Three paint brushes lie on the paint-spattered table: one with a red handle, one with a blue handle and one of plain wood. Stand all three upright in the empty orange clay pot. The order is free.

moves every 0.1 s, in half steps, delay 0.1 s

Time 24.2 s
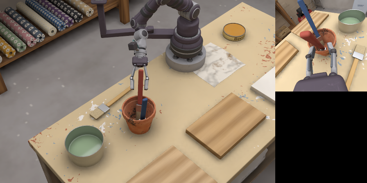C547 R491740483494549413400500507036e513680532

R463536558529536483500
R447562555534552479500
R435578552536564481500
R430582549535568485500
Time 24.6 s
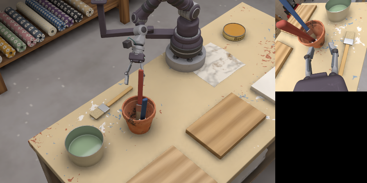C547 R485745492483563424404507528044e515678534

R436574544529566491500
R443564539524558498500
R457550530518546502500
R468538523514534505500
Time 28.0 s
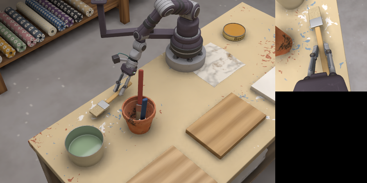C547 R471763500456578455423493563016e516686524

R484398441558426545500
R488392441561426547500
R496388440561428549500
R504386439561430549500
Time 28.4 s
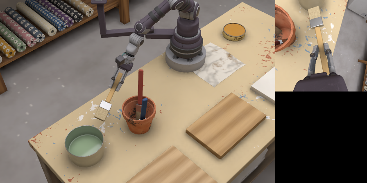C547 R469747491454581463411459521016e524679524

R515386440563432548500
R523388440565434548500
R535394443569434550500
R543402444571434550500
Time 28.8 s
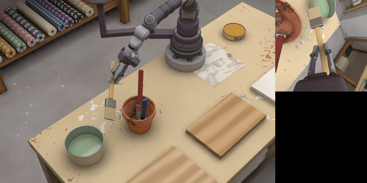C547 R470729482445579472427439470016e532677523

R552416449575434547500
R558432454577436545500
R563448460580436543500
R563464464582438541500
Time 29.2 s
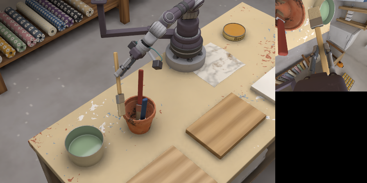C547 R478714473434572481463446424016e540680519

R559476468578444535500
R554488471569450530500
R544494478554460523500
R533498483542470516500
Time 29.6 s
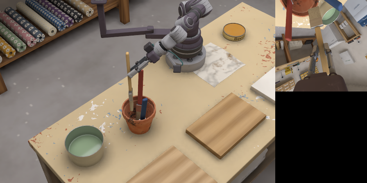C547 R488709468424564487500481402016e546685516

R521500488525482510500
hold
R504500498
hold
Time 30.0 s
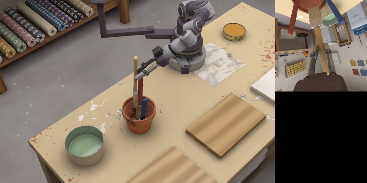C547 R492709466421560489514500401016e548687514

hold
hold
R494514501500500498500
R488532499499500494500
R478558498501500486500
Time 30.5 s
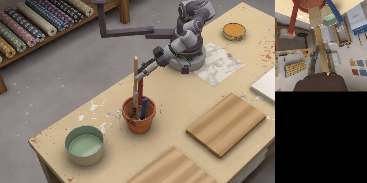C547 R492709466421561489515500401016e548687514

R472578497502500480500
R464596497504500476500
R461604496504500476500
R463596495502500476500
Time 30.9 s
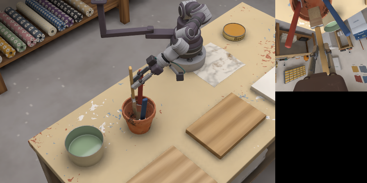C547 R488720465427568489515500401016e544689512

R469582495502500480500
R476560496503500484500
R484540497
R490524499
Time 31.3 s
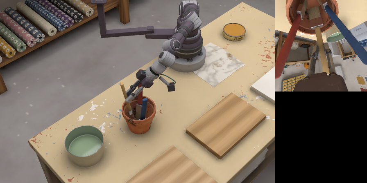C547 R483735464436576491514500401016e536695510

R494512499500498498520
hold
hold
hold
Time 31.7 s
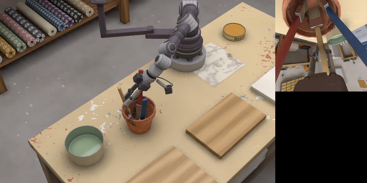C547 R481737464438577490515500401017e534696510

hold
hold
hold
hold
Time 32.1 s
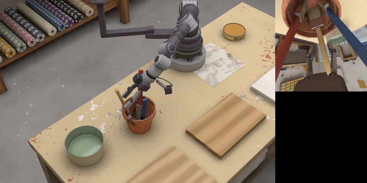C547 R481738464438577490515500401036e533696510

R508490501
R516476503
R527460506
R533448507500500500534
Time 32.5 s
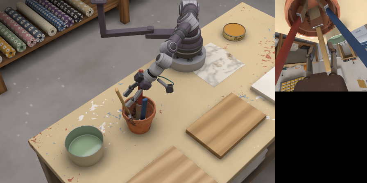C547 R483736464437577490515500401036e534695510

R541448512
R546454520
R551468527
R550480536
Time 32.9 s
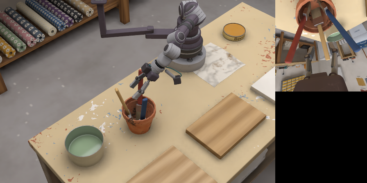C547 R489727466437577490515500401045e540690512

R543490534
R533498531
R520500520
hold
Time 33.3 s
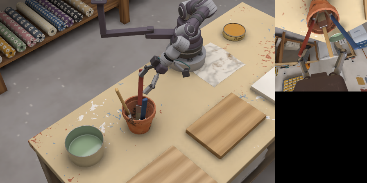C547 R496726472437577490516500401070e549685516

hold
hold
hold
R504492496
R507478493
